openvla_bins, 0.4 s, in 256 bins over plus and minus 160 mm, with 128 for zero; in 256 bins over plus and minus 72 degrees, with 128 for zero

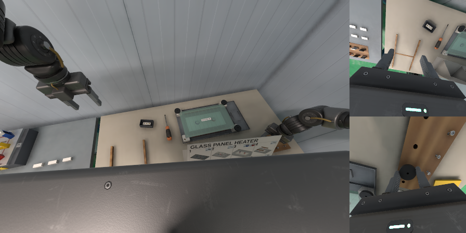R 574 139 727, 0 49 87, 67 64 -36, 41. L -324 -45 431, 0 50 87, 98 -19 11, 70. Base. Camera 1601, 0 -49 -87

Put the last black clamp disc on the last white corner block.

82 109 120 128 122 118 72 128 128 128 128 128 128 162 128 128 128
